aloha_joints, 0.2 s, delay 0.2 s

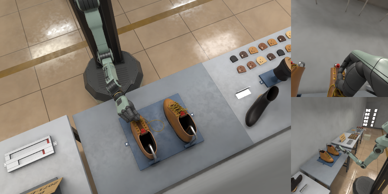R joints -4 11 109 28 -20 6, 750 127 150, 79 51 -34, 53 -29 80, 0, tips 22 48 128, 25 63 130, 8 54 76, -13 51 67. Torso joints 460. Camera 1082 100 1236, -38 8 -92, 23 97 -2
[-0.070, 0.196, 1.900, 0.493, -0.354, 0.105, 0.00, 0.022, 0.048, 0.128, 0.025, 0.063, 0.130, 0.008, 0.054, 0.076, -0.013, 0.051, 0.067, 0.460]

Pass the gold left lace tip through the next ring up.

[-0.023, 0.197, 1.853, 0.835, -0.386, -0.112, 0.00, 0.023, 0.053, 0.125, 0.026, 0.057, 0.126, 0.008, 0.054, 0.076, -0.013, 0.051, 0.067, 0.460]
